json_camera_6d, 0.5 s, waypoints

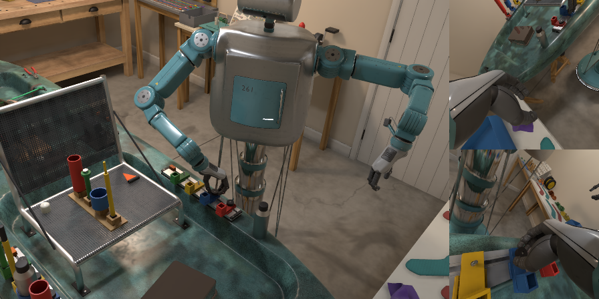R -38 158 1622, -7 83 55, 100 3 8, 20, tips 16 29 124, 24 63 125, 6 65 125. L 513 102 1382, 18 70 69, 77 -54 34, 40, tips 15 -19 124, 24 -74 125, 6 -74 126. Base. Camera 1066, 6 -83 -55
{"right": {"position": [-0.038, 0.158, 1.622], "rotation": [-0.050, -0.559, 0.828, 0.996, 0.031, 0.081], "gripper": 0.020, "thumb": [0.016, 0.029, 0.124], "index": [0.024, 0.063, 0.125], "middle": [0.006, 0.065, 0.125]}, "left": {"position": [0.513, 0.102, 1.382], "rotation": [-0.609, -0.473, 0.637, 0.772, -0.539, 0.337], "gripper": 0.040, "thumb": [0.015, -0.019, 0.124], "index": [0.024, -0.074, 0.125], "middle": [0.006, -0.074, 0.126]}, "base": [0.000, 0.000, 0.000]}

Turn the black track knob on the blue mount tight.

{"right": {"position": [-0.037, 0.159, 1.621], "rotation": [0.852, -0.246, 0.463, 0.520, 0.504, -0.689], "gripper": 0.006, "thumb": [0.015, 0.034, 0.123], "index": [0.024, 0.061, 0.125], "middle": [0.007, 0.062, 0.124]}, "left": {"position": [0.513, 0.102, 1.382], "rotation": [-0.609, -0.473, 0.637, 0.772, -0.540, 0.336], "gripper": 0.040, "thumb": [0.016, -0.020, 0.124], "index": [0.024, -0.074, 0.125], "middle": [0.006, -0.073, 0.125]}, "base": [0.000, 0.000, 0.000]}
